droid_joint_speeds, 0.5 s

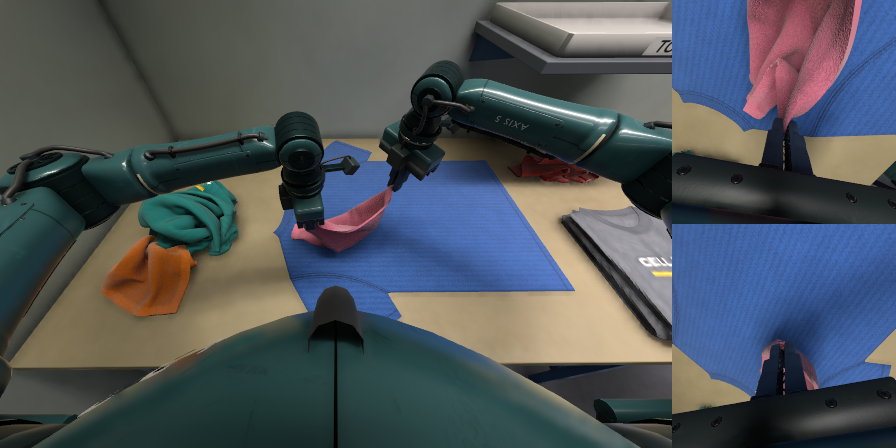R joints 85 36 -83 94 -98 86 -72, 517 -131 960, 14 9 -99, -76 -63 -17, 4. L joints 77 25 -82 107 71 -96 1, 435 54 924, 15 2 -99, -97 -20 -15, 4. Torso joints 387. Base. Head 0 50. Camera 106 0 1310, 64 0 -77, 0 -100 0

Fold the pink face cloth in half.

[0.16, 0.07, 0.11, 0.28, -0.06, 0.12, 0.85, 1.00, 0.27, 0.17, 0.12, 0.08, 0.11, -0.06, -0.37, 1.00, 0.000, 0.000, 0.000, 0.000, 0.00, 0.00]
